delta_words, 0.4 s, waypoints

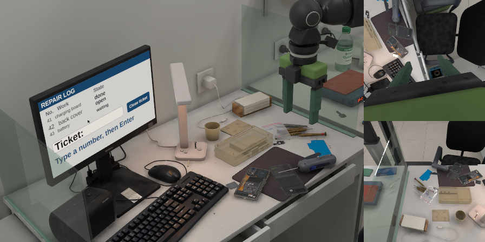R 260 672 1202, 1 100 0, 62 0 -78, 72. Camera 1010, -3 49 87, 100 5 0

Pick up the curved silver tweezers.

R right 22 up 2 away 172 tipaway 3 cw 15 tipright 5 close 51
